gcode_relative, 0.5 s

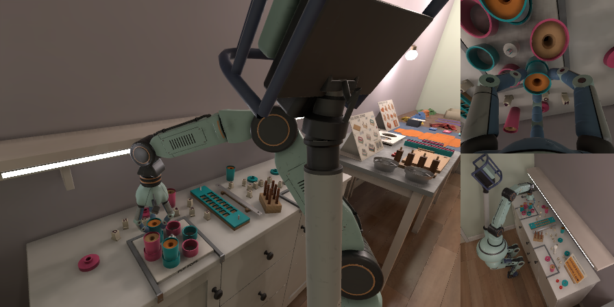R 444 294 78, 1 1 -100, 72 69 1, 40, tips 0 -28 146, 24 14 146, -24 14 146. Base. Camera -148 510 573, 70 -61 -38, -64 -76 5

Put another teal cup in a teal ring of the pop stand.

G91 G1 X-3.8 Y-27.5 Z43.0 A0.0 B0.0 C0.0 S72.3
M100 (thumb) 0.0 -18.7 0.8
M100 (index) 18.7 9.9 1.4
M100 (middle) -18.7 10.7 1.4
